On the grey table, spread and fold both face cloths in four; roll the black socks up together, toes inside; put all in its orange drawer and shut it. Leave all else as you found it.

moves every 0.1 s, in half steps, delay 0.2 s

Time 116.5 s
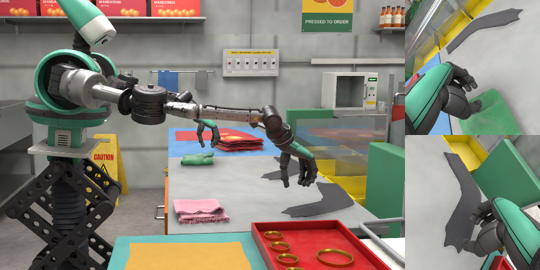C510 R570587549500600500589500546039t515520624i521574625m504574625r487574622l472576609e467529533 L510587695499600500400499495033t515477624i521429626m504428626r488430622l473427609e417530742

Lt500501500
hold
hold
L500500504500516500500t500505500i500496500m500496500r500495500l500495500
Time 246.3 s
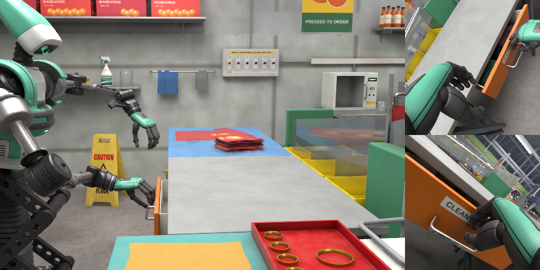C510 R454626616555583504583444508012t515533625i521560625m504560625r487561621l472563610e397577530 L442585674501600500414500550050t515486624i521420625m504421625r488420621l472418609e354526738

R514500501
R508500501
R504500500m499503502
hold
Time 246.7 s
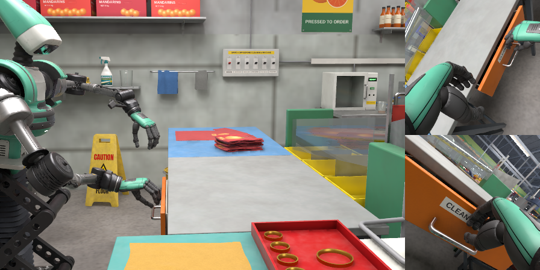C510 R458626617557582505582443508012t515533625i521560625m504560625r487561621l472563610e398577531 L441585674501600500414501550050t515486624i521420625m504421625r488420621l472418609e354526738

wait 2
R502500500m500502500
R504500500
R508500501
R508500501
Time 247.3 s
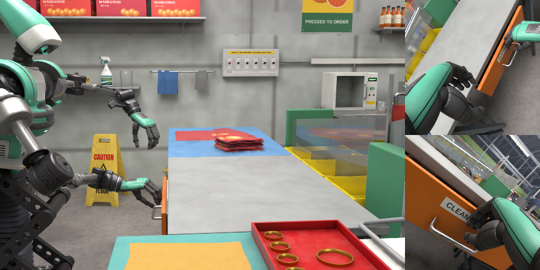C510 R458626617557582505582443508012t515533625i521560625m504561626r487561621l472563610e398577531 L441585674501600500414501550050t515486624i521420625m504421625r488420621l472418609e354526738

R508500501m501502501
R508500501
R508498501
R506498501m500501500
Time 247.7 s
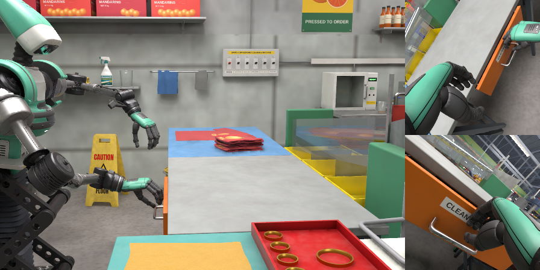C510 R460626617557582505582443508013t515533625i521560625m504561626r487561621l472563610e398577531 L441585674501600500414501550050t515486624i521420625m504421625r488420621l472418609e354526738

R506500501500502498500
R508500501
R508500501
R510500501e510492501
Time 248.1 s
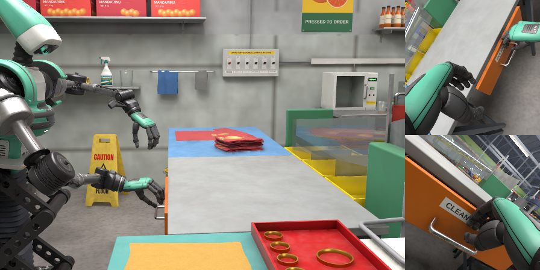C510 R461626617558582505581442507011t515533625i521560625m504559625r487561621l472563610e399577532 L441585674501600500414501550050t515486624i521420625m504421625r488420621l472418609e354526738

R510500501m499505502e510492501
R512502499m499507502
R502500500500500500500m499508503
R500502498m500510504
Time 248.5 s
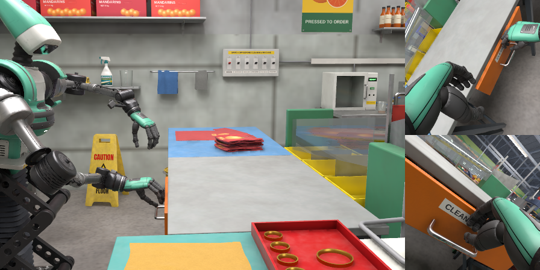C510 R462626617558581505581442507010t515533625i521560625m504556623r487561621l472563610e400576532 L441585674501600500414501550050t515486624i521420625m504421625r488420621l472418609e354526738

R502502498500500502500m500510504
Rm500510503
hold
Rm500510503
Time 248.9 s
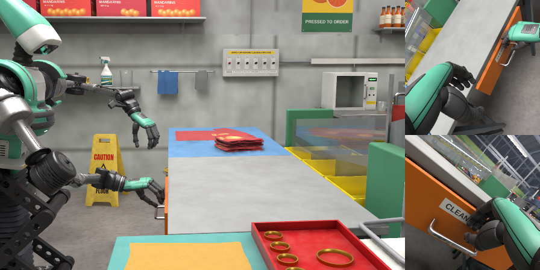C510 R461626617558581504581442507011t515533625i521560625m504558625r487561621l472563610e400576532 L441585674501600500414501550050t515486624i521420625m504421625r488420621l472418609e354526738

Rt500499500m499511503r500501500
R490496497500500504500t500494500i500506500m500517502r500506500l500506500
R466492495499498506500t500488500i500512500m500524501r500510500l500511500
R445476485499496512500t500487500i500513500m500523500r500511500l500513500
R434458470498492518500t500491500m500511499r500509500e491478445
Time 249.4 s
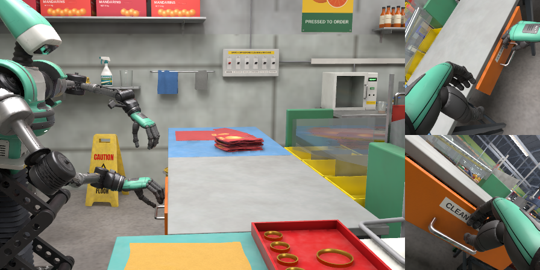C510 R458625617556583504582444507026t515528625i521566625m504572626r487566621l472569610e399576531 L442585674501600500414500550050t515486624i521420625m504421625r488420621l472418609e354526738

R444440455496488522500m500497499e496458425
R458432446494482524500m500491500e495442415
R471426441494480524500m500492500e492430411
R475422440496480524500e487422413
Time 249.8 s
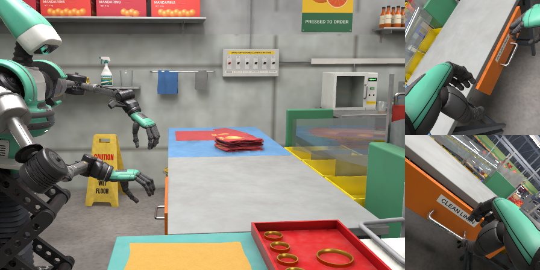C510 R447616610546589506588454514043t515519625i521574625m504581625r487575621l472577610e397572521 L441585674501600500414501550050t515486624i521420625m504421625r488420621l472418609e354526738

R477428444496482522500e482422424
R480436452496484518500
R485450463497488514500
R488464473497490512500
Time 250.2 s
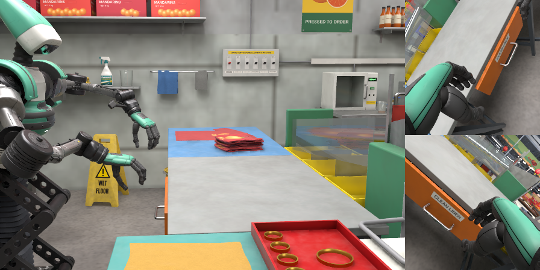C510 R441600597529595509591469529041t515519625i521574625m504575626r487575621l472577610e393553501 L442585674501600500414501550050t515486624i521420625m504421625r488420621l472418609e354526738

R493478485
hold
hold
R500500498
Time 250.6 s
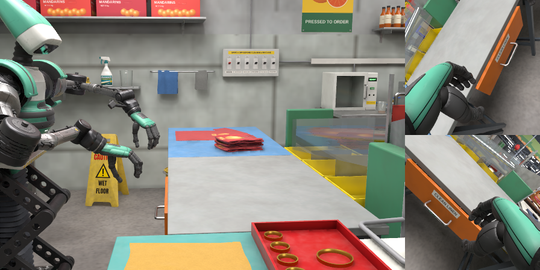C510 R439595594524597509591474533041t515519625i521574625m504575626r487575621l472577610e391548496 L441585674501600500414500550050t515486624i521420625m504421625r488420621l472418609e354526738

hold
hold
hold
hold
hold
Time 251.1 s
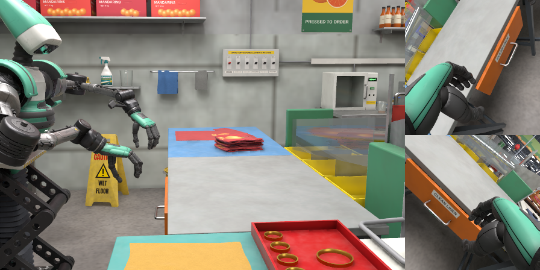C510 R439595593524597509591474533041t515519625i521574625m504575626r487575621l472577610e391548496 L442585674501600500414500550050t515486624i521420625m504421625r488420621l472418609e354526738

hold
hold
hold
hold
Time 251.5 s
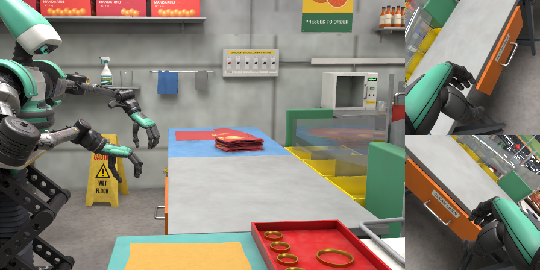C510 R439595593524597509591474533041t515519625i521574625m504575626r487575621l472577610e391548496 L442585674501600500414500550050t515486624i521420625m504421625r488420621l472418609e354526738

hold
hold
hold
hold
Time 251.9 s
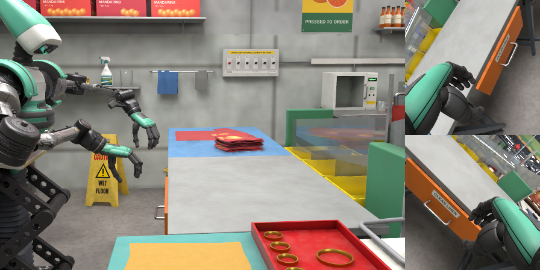C510 R439595593524597509591474533041t515519625i521574625m504575626r487575621l472577610e391548496 L442585674501600500414500550050t515486624i521420625m504421625r488420621l472418609e354526738

done
